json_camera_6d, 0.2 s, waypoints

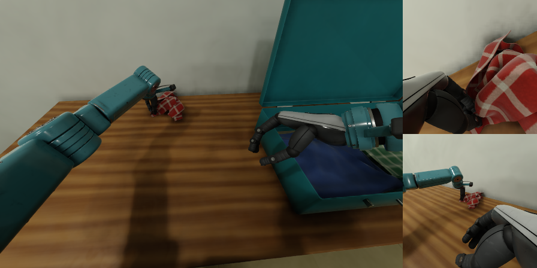R 125 40 301, -61 69 40, -32 -67 66, 20, tips 15 29 124, 21 64 125, 4 65 125. L -225 -111 675, 0 69 72, 55 60 -58, 0, tips 14 -37 125, 22 -50 125, 4 -51 125. Base. Head 0 46. Camera 420, 0 -70 -71
{"right": {"position": [0.125, 0.040, 0.301], "rotation": [-0.725, -0.273, -0.632, -0.324, -0.674, 0.663], "gripper": 0.020, "thumb": [0.015, 0.029, 0.124], "index": [0.021, 0.064, 0.125], "middle": [0.004, 0.065, 0.125]}, "left": {"position": [-0.225, -0.111, 0.675], "rotation": [0.832, -0.399, 0.385, 0.554, 0.600, -0.578], "gripper": 0.000, "thumb": [0.014, -0.037, 0.125], "index": [0.022, -0.050, 0.125], "middle": [0.004, -0.051, 0.125]}, "base": [0.000, 0.000, 0.000], "head": [0.000, 0.797]}

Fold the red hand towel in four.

{"right": {"position": [0.124, 0.040, 0.302], "rotation": [-0.725, -0.274, -0.632, -0.325, -0.672, 0.665], "gripper": 0.020, "thumb": [0.015, 0.029, 0.125], "index": [0.021, 0.065, 0.125], "middle": [0.004, 0.065, 0.125]}, "left": {"position": [-0.226, -0.108, 0.678], "rotation": [0.832, -0.398, 0.388, 0.556, 0.597, -0.579], "gripper": 0.000, "thumb": [0.016, -0.049, 0.121], "index": [0.021, -0.043, 0.122], "middle": [0.004, -0.048, 0.124]}, "base": [0.000, 0.000, 0.000], "head": [0.000, 0.796]}
